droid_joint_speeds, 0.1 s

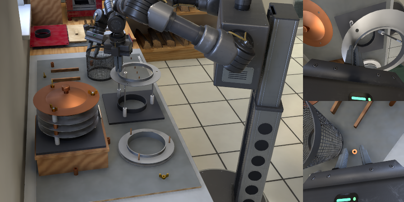R joints 91 20 -132 38 -28 47 -107, 753 -274 64, 21 45 -87, 91 -41 1, 34. L joints 117 8 -117 92 -67 27 -103, 532 86 197, -3 0 -100, -99 11 3, 3. Torso joints 722. Base. Camera 215 1630 1019, 9 -84 -53, -99 -13 3

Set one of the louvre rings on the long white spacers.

[0.03, 0.03, 0.02, 0.10, -0.02, -0.07, 0.00, 0.69, -0.04, -0.05, -0.05, -0.15, 0.02, 0.01, -0.09, 1.00, 0.000, 0.000, 0.000, 0.00]
